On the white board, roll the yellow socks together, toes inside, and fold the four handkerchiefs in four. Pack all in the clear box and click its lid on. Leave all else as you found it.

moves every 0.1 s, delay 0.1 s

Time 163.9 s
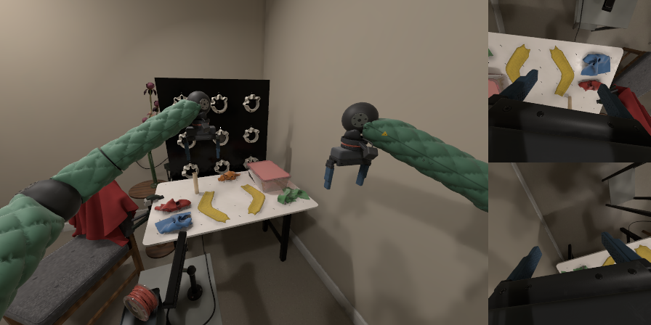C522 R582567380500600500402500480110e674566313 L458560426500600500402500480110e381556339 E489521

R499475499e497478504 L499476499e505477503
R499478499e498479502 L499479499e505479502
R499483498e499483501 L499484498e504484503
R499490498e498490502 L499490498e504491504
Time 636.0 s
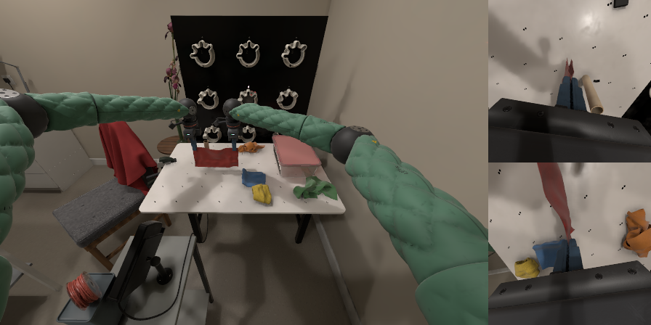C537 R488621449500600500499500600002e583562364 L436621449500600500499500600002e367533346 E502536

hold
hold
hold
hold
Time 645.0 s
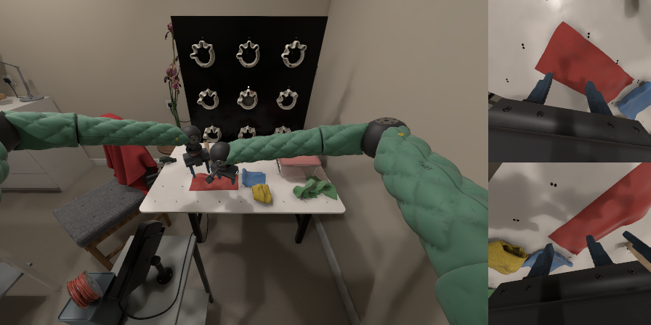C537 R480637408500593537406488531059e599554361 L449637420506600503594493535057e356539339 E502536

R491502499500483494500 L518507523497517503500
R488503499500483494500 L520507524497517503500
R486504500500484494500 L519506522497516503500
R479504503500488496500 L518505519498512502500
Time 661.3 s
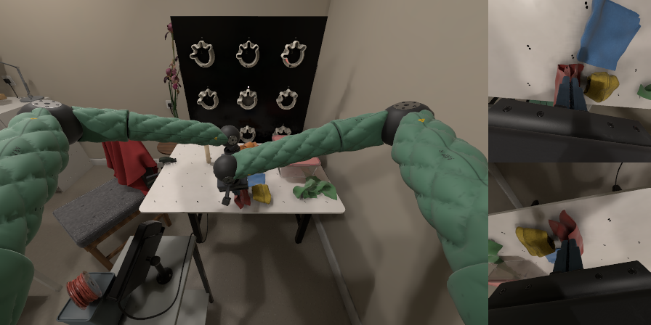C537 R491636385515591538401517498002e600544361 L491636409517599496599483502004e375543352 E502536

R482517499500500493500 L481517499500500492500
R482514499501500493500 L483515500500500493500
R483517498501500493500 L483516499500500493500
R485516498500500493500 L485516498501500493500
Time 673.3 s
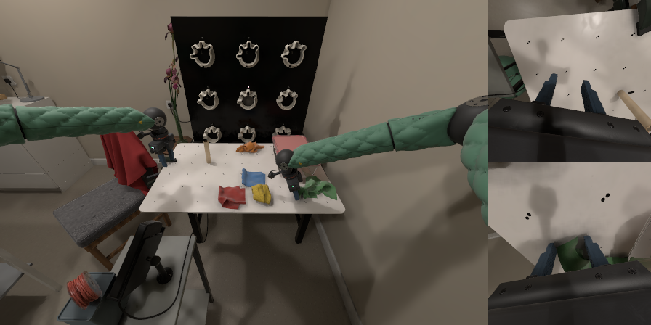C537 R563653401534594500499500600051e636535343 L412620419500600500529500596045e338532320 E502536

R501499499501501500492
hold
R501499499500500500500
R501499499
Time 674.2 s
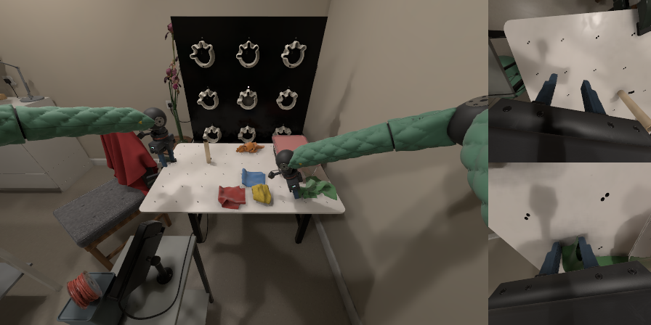C537 R563653401535594500500500600024e636535343 L412620419500600500529500596045e338532320 E502536

R500498499500500501490
R501499499500500500503
hold
R501499499500500500490
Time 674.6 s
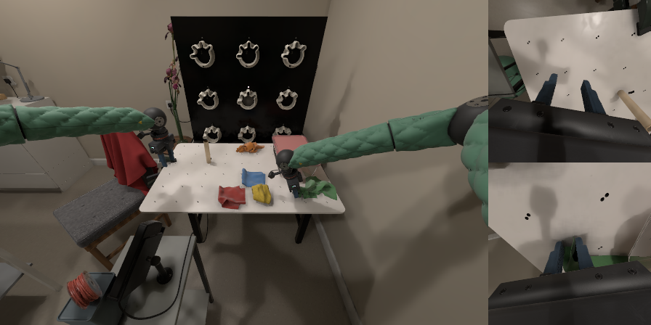C537 R563653401534594500500500600026e636535343 L412620419500600500529500596045e338532320 E502536

R501499499500500500490
hold
R501499499500500500503
R500498499500500500492
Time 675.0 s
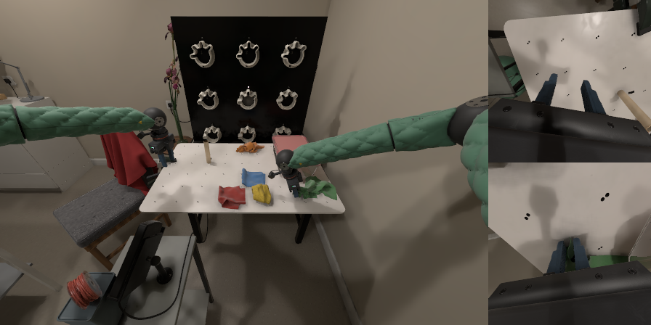C537 R563653401534594500500500600017e636535343 L412620419500600500529500596045e338532320 E502536

R500498499500500500491
hold
R501499499
R501499499500500500503
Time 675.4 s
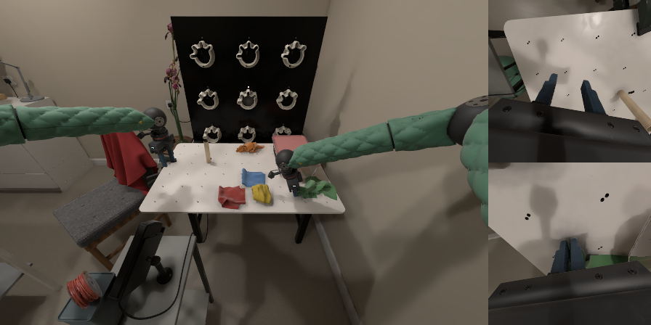C537 R563653401534594500500500600009e636535343 L412620419500600500529500596045e338532320 E502536

hold
R501499499501500500495
R501499499501500500495
R501499499500500500495
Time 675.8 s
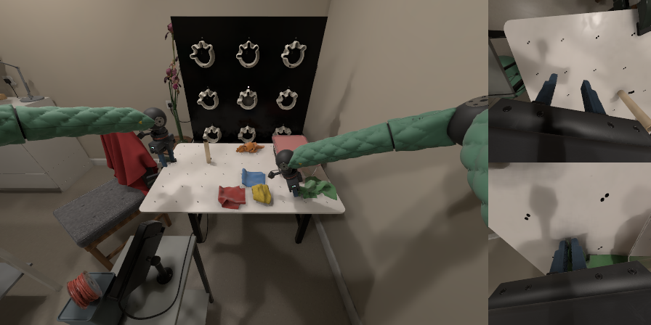C537 R563653401535594500500500600002e636535343 L412620419500600500529500596045e338532320 E502536

hold
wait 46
R501498499
R501496499
hold
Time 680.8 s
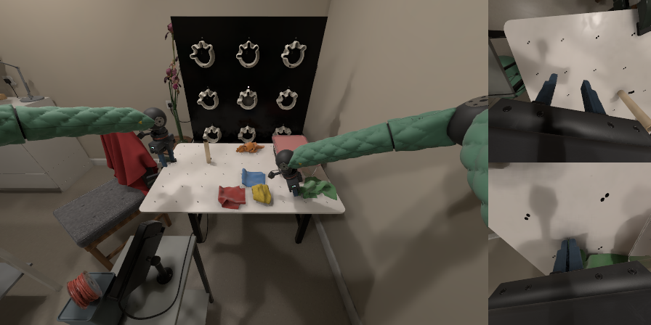C537 R563653401535594500500500600002e636535343 L412620419500600500529500596045e338532320 E502536

R501497499
hold
hold
R500493499
R498486498500500499500
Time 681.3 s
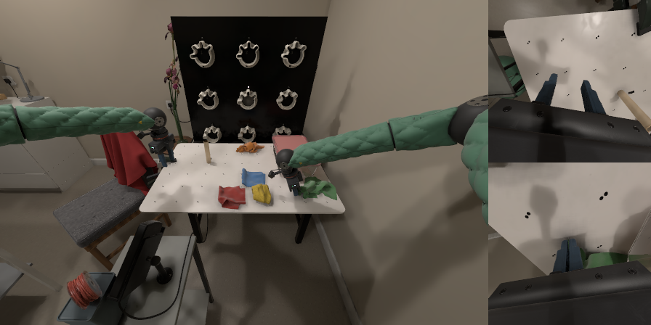C537 R563652401535594500500500600002e636534343 L412620419500600500529500596045e338532320 E502536

R496476498500500498500
R494468498500500497500
R493460498500500497500e490481503
R491456498500500497500e490478502
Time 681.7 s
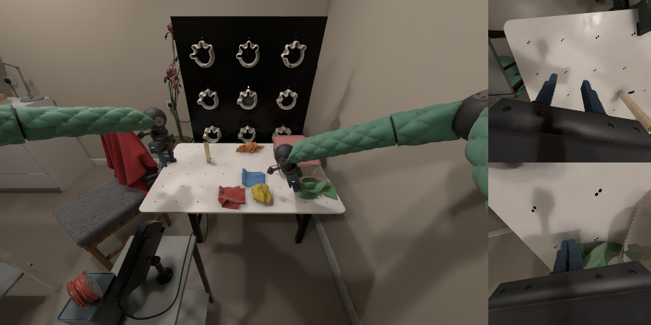C537 R561642401537593500500500600002e635527343 L412620419500600500529500596045e338532320 E502536

R491454498e490478501
R491455498500500498500
R491456498
R490458499500500500500
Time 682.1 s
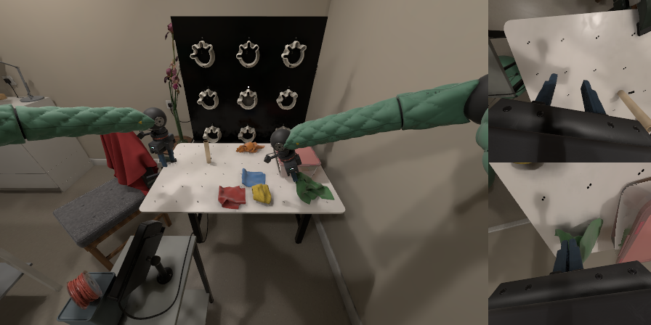C537 R557624400540592500500500600002e634517341 L412620419500600500529500596045e338532320 E502536

R489457499500500501500
R487455499e491483500
R486454499500500501500e489481500
R485455499500500501500e488483501
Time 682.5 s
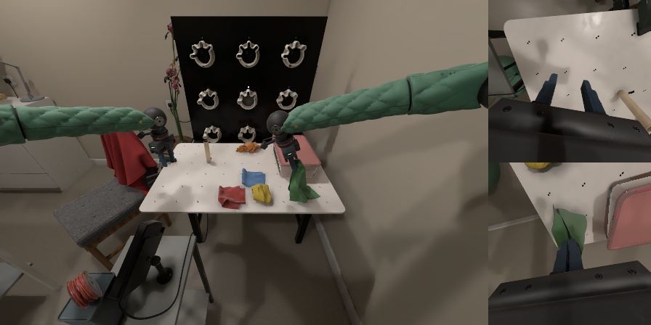C537 R552607400539592500499500600002e632508339 L412620419500600500529500596045e338532320 E502536

R483455500500500502500e487484502
R482457501
R480460501500500502500
R477459502500500504500
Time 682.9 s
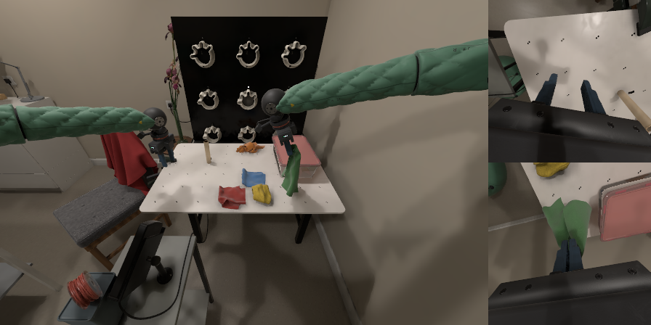C537 R543587401537593500499500600002e629501338 L412620419500600500529500596045e338532320 E502536

R474458502500500505500
R472459502500500504500e478488506
R468461502500500504500e474488508
R467465504500500504500e473491510
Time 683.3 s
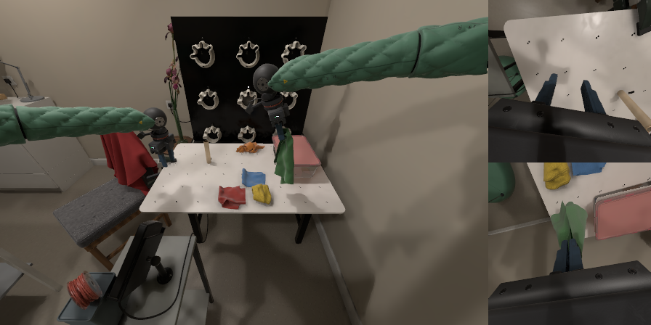C537 R533573402532595500499500600002e622494338 L412620419500600500529500596045e338532320 E502536

R466473504500500505500e473496513
R465482504500500505500
R462489504500500504500
R458495504500500504500
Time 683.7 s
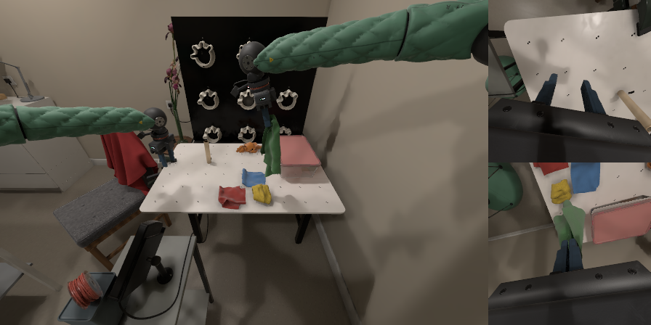C537 R519563404526597500500500600002e613492342 L412620419500600500529500596045e338532320 E502536

R453497506500500504500
R448498507500500504500e453507520
R444497507501500504500e448506519
R443497507501500503500e447509518
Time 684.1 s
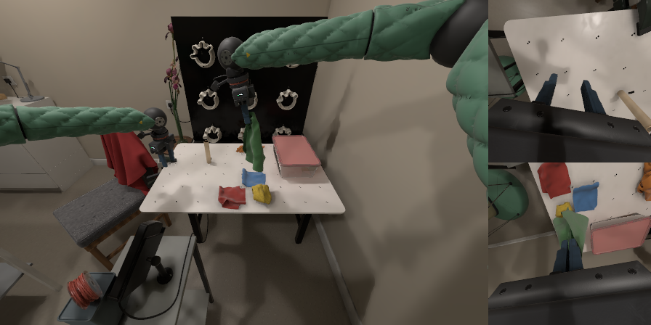C537 R498562407521598499500501600002e596492348 L412620419500600500529500596045e338532320 E502536

R443498508500500504500e446512518
R444498509500500504500
R448498509501500504500
R452498507501500504500
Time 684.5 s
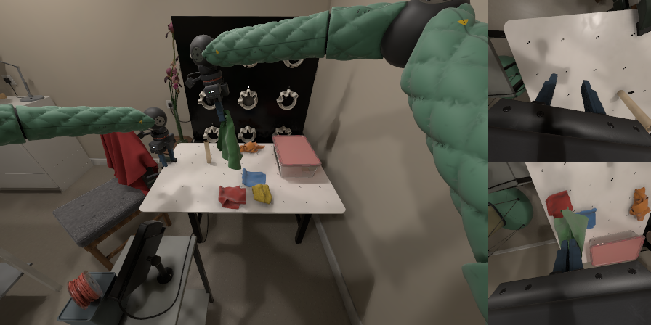C537 R472562411516599499500501600002e577495353 L413620419500600500529500596045e339532320 E502536

R458498505501500504500
R465498504501500504500
R475498503500500504500
R485498502500500504500
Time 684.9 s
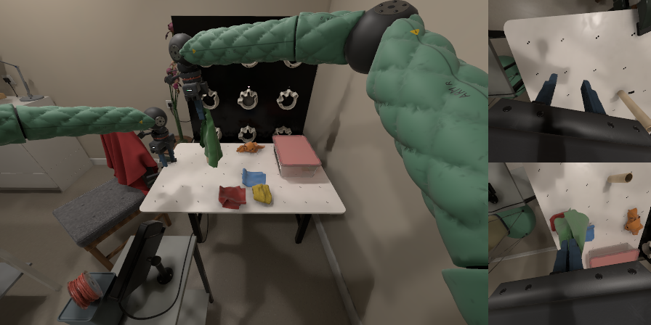C537 R458562413512599500500500600002e565498356 L413620419500600500529500596045e339532320 E502536

R493498501
hold
hold
hold
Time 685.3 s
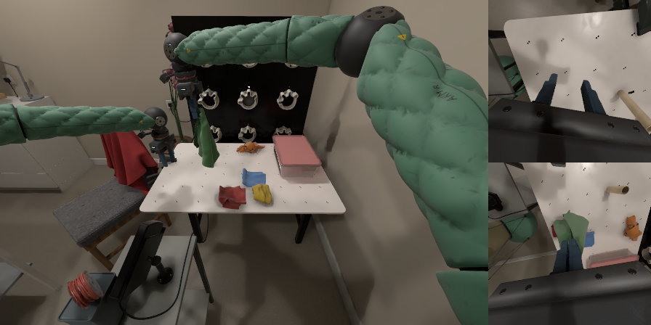C537 R455562414509600500500500600002e564499356 L413620419500600500529500596045e339532320 E502536

hold
hold
R502498498
hold
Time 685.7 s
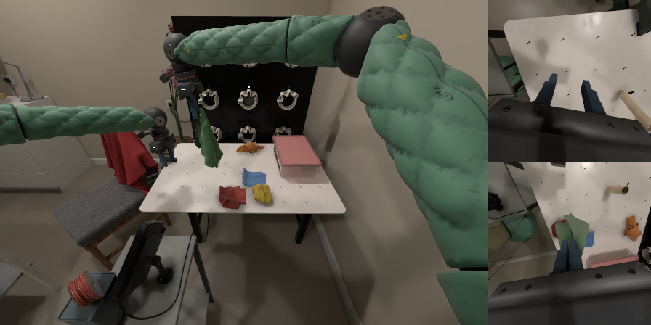C537 R455562414509600500500500600002e564499356 L413620419500600500529500596045e339532320 E502536

hold
hold
hold
hold
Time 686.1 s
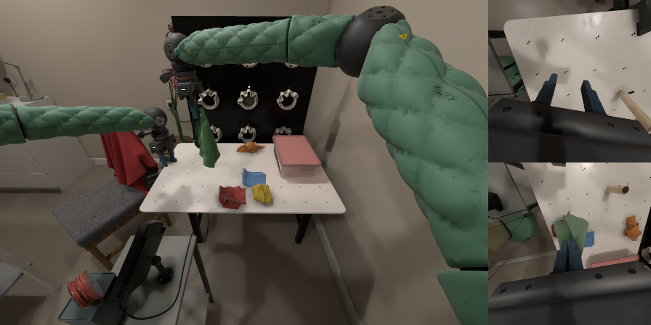C537 R455562414509600500500500600002e564499356 L413620419500600500529500596045e339532320 E502536

hold
hold
hold
hold
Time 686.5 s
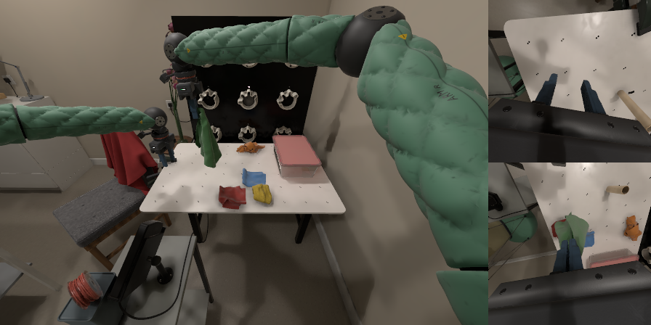C537 R455562414509600500500500600002e564499356 L413620419500600500529500596045e339532320 E502536

hold
hold
hold
hold
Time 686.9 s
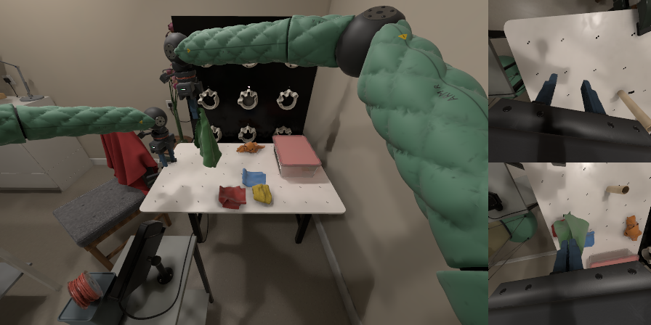C537 R455562414509600500500500600002e564499356 L413620419500600500529500596045e339532320 E502536

hold
hold
hold
hold
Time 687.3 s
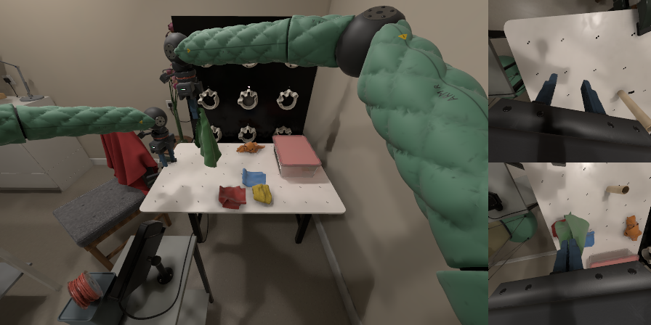C537 R455562414509600500500500600002e564499356 L413620419500600500529500596045e339532320 E502536

hold
hold
hold
hold
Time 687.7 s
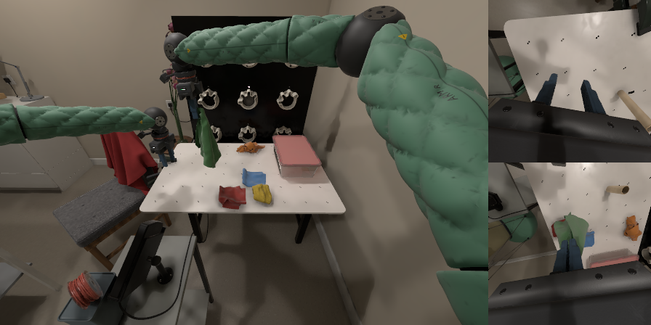C537 R455562414509600500500500600002e564499356 L413620419500600500529500596045e339532320 E502536

hold
L501497499504506501500
L501496500509512502500
L502494499511516503500
L503493497511516503503
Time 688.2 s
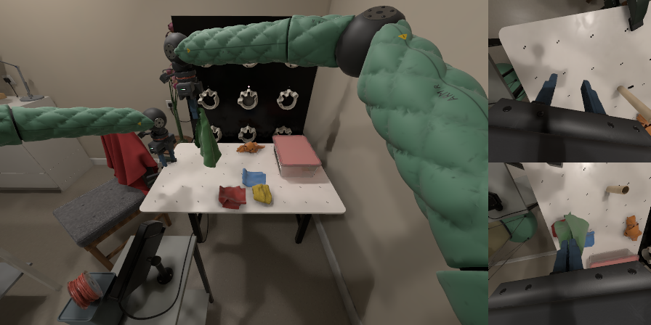C537 R455562414509600500500500600002e564499356 L413619419499600510542492590045e337532317 E502536

L505492496511516503500
R502499499 L505491496511516502500
L506489495511516503500
L506488493511516503500
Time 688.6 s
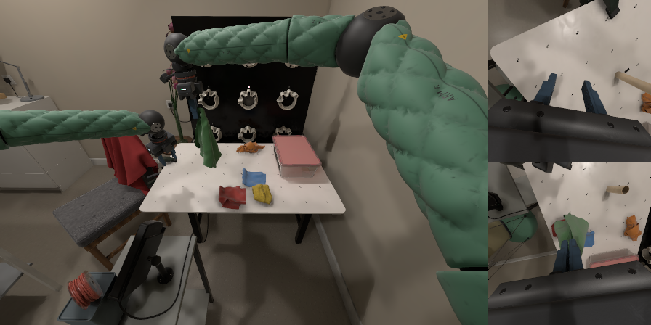C537 R455562414509600500500500600002e565499356 L415616418499597525562481576048e333532312 E502536

L507486492512516503500e492501489
L507485491511516502503e492500488
L508484491511516502500
L509484490511516503500
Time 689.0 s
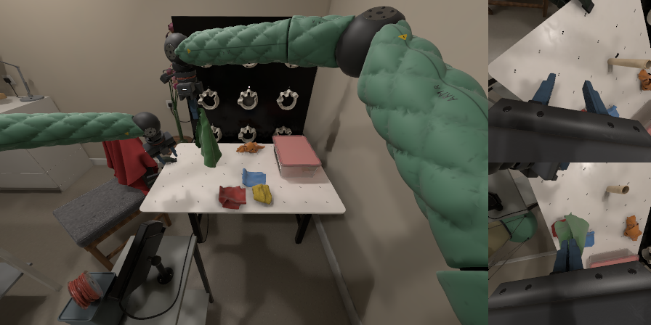C537 R455561414509600500500500600002e565499356 L418610415504591542580472553051e328532305 E502536

L509483490511516503500
L509483490511516502500
L509483489511516502500
L509483488511515503503e493501487
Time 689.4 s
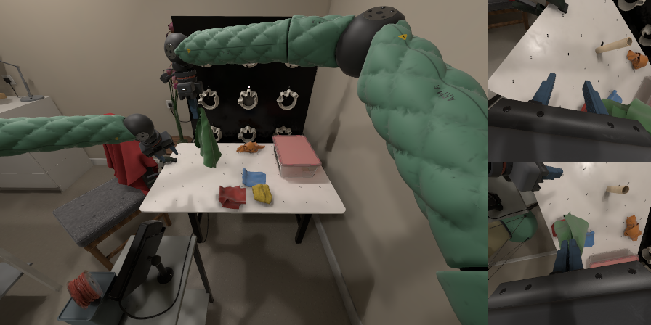C537 R455562414509600500500500600002e565499356 L421604411510585552589469533051e324534298 E502536

L510482488511516503500
L511482488511516502500
L510482488511516502500
L510482488511516503500
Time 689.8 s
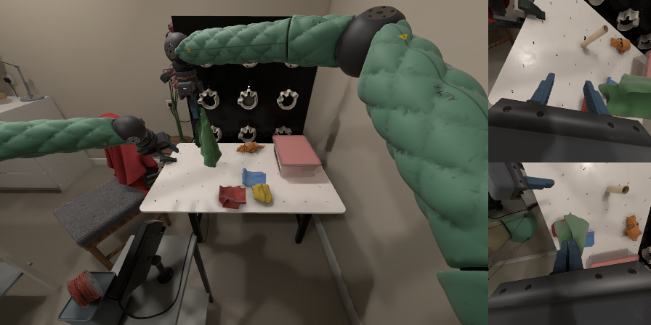C537 R456561414509600500500500600002e565499356 L424597407520576562595470507054e320535290 E502536

L509483489511516503500
L510484489511516502500
L510484489511516502500
L510484489511516502504e495502488
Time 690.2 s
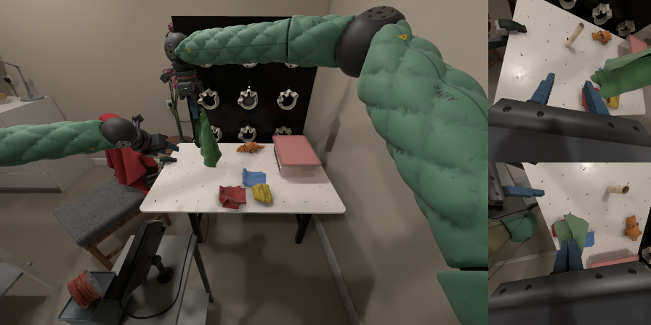C537 R456561414509600500500500600002e565499356 L428590402533566567594475477054e317537283 E502536

L509485490511516503500
L509486490511516503500
L508488491511516502500
L507488492511516502500
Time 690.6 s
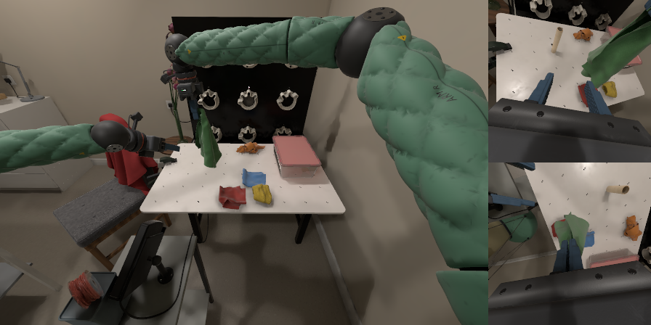C537 R456562414509600500500500600002e565499357 L431587399544558568588483457058e314539277 E502536

L507490493511516502500
L506492493511516503500
L506494494511516503500
L505495496510515502503
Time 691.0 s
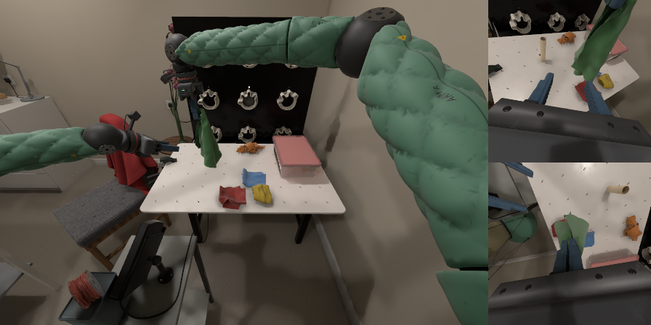C537 R456562414509600500500500600002e565499357 L433583397559549564575497434058e313541273 E502536

L503496497507510501500
Le502497504
hold
hold
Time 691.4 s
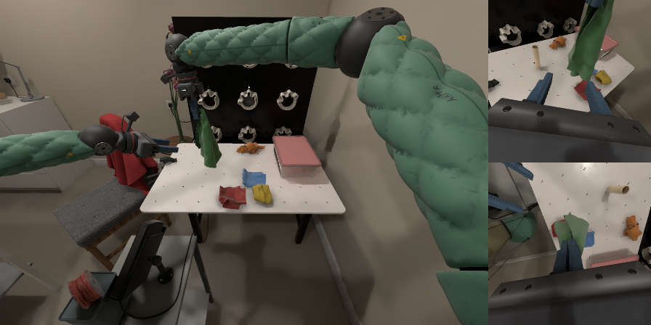C537 R456562414509600500500500600002e565500357 L434583397563546562571500429061e313541272 E502536

L502499499
hold
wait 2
L503499499500505499497
L503500500500510497497e501506506
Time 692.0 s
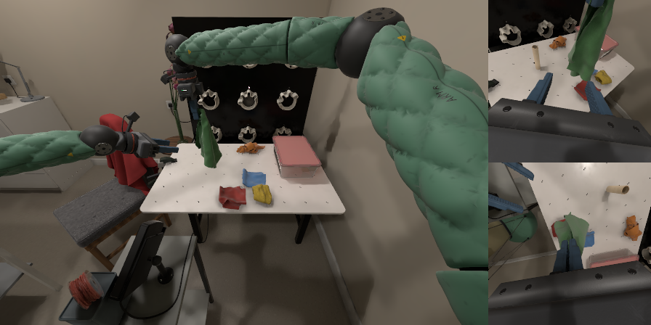C537 R456562414509600500500500600002e565500357 L434584397564546561569499428061e313541272 E502536

L502501502500512496500
L502503504500513495500
L502502507500514495500
L501504510501515495500
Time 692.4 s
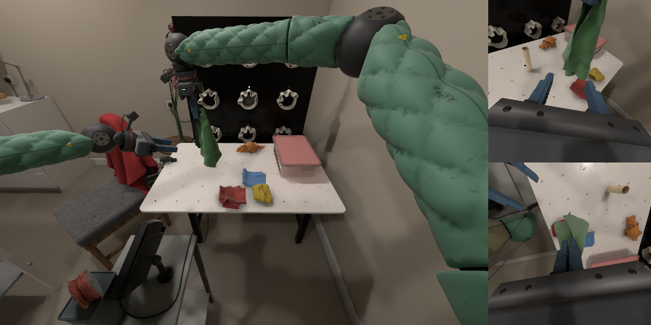C537 R456561414509600500500500600002e565499357 L434584399575543550557496418058e313544275 E502536

L500505513501516495497
L499507516501517494500
L498508517500516494500
L498509517500516494500
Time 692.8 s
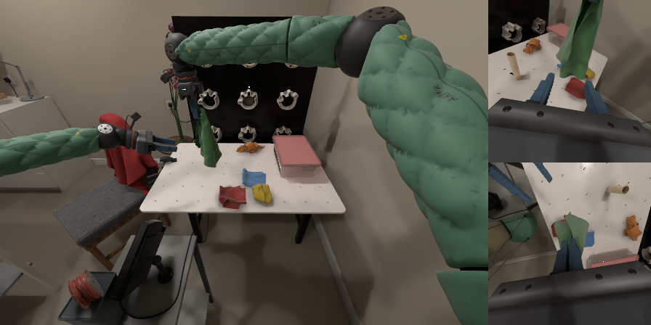C537 R456561414509600500500500600002e565499356 L433587405588536532537493407055e316551284 E502536

L498508517501516494497
L499508516501517494500
L499508514501516495500
L500508512500516495500
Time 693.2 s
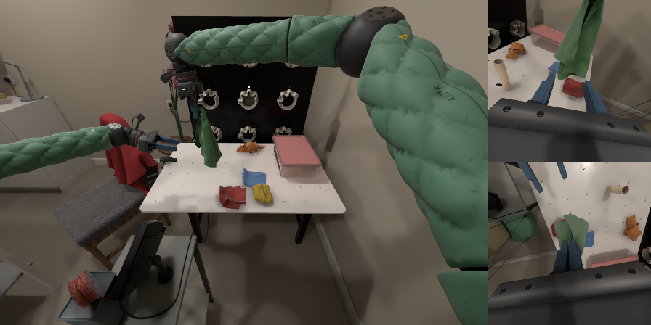C537 R456561414509600500500500600002e565499356 L432592412596528508511491401052e322556296 E502536

L501507510500516495497
L505507508500516495500
L508506506501515495500
L512506504500516495500e528514538
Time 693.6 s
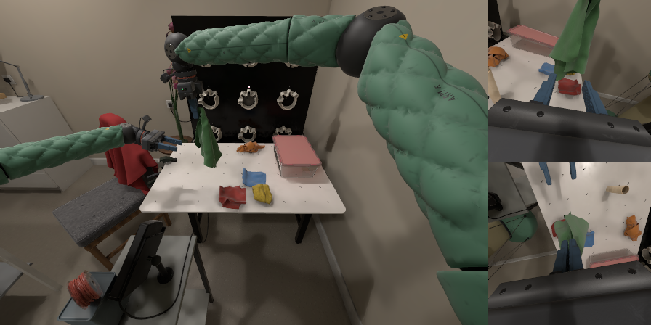C537 R456561414509600500500500600002e565499356 L432595416597521489491491401049e330561308 E502536

L514507504500516495497e531513540
L518507503500516495500e533513540
L520508503501516495500
L520505502501515495500
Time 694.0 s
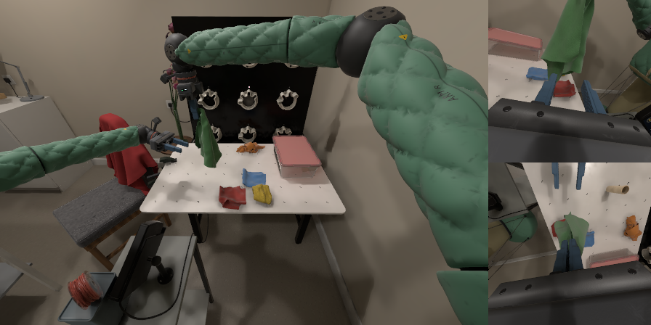C537 R456562414509600500500500600002e565499356 L438599418593514467468493405046e340565322 E502536

L520505501500516494496
L517504499500515495500
L515504499500515495500
L510501498500515495500
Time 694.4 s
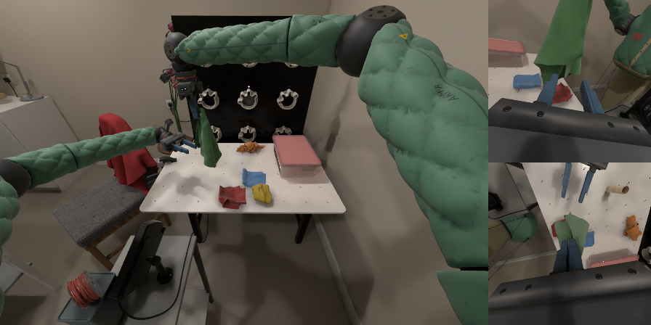C537 R455562413509600500500500600002e564499356 L445601419585508448448497414042e351570333 E502536

L507500497500515495500e536511528
L503499498500510497500e526505519
hold
L500498498
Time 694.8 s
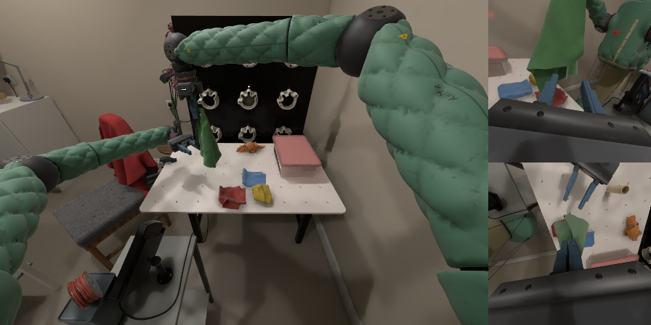C537 R455562413509600500500500600002e564499355 L446603418576503435435500424042e358572338 E502536

hold
hold
hold
hold
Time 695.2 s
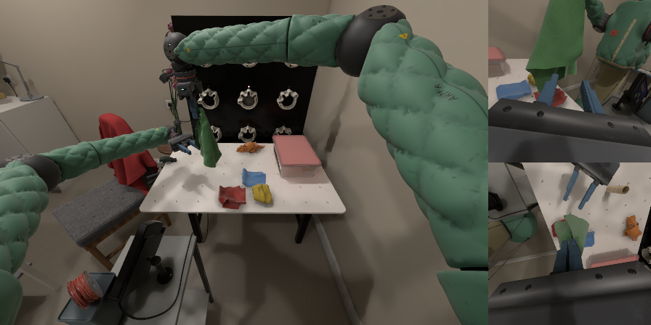C537 R455562413509600500500500600002e564499356 L446602418575503434434500425042e358571339 E502536

hold
L506498495501500500497
L511499490501500500496
L516499485
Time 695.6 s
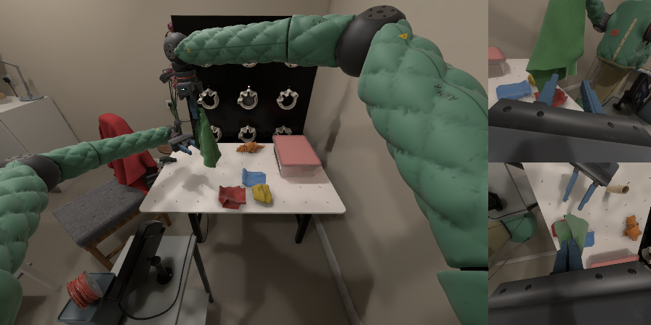C537 R455562413509600500500500600002e564499355 L449602417575503434434501425038e358571338 E502536

L518500483
L518500484
L514500487
L508499492
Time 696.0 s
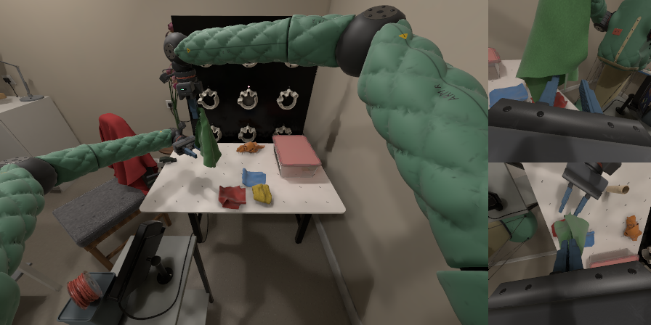C537 R455561413509600500500500600002e564499356 L455603411575503434434501425038e356573336 E502536

hold
hold
L502498499500500500494
hold
L501498499500500500497
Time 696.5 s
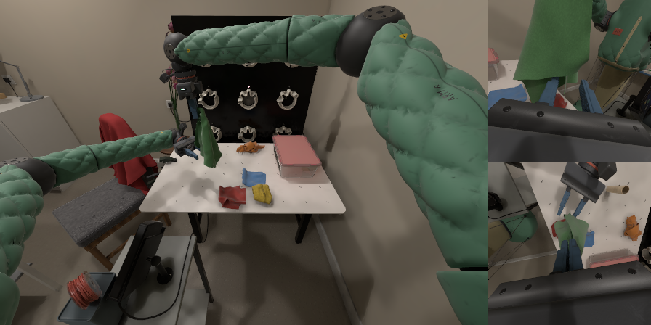C537 R455562413509600500500500600002e564499356 L456603410575503434434501425032e356573336 E502536

hold
L501499499500500500494
hold
L501498498500500500494
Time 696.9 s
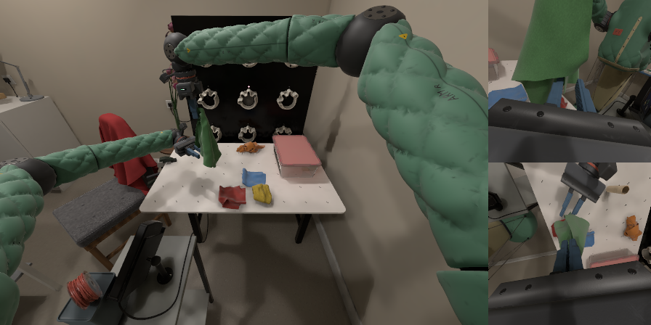C537 R455562413509600500500500600002e564499356 L456603410575503434434501425023e356573336 E502536

hold
hold
L501498499500500501494
hold
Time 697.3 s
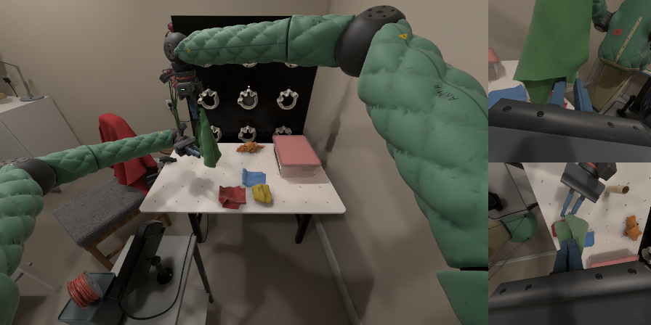C537 R455562413509600500500500600002e564499356 L455603410575503434434501424011e356573336 E502536

hold
hold
L501499499500500500497
L501499499500500500497
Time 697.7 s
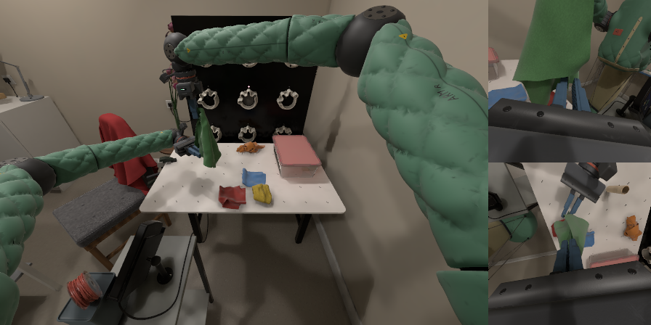C537 R455562413509600500500500600002e564499356 L455603410575503434434500424005e356573336 E502536

L501498499500500500497
hold
hold
hold
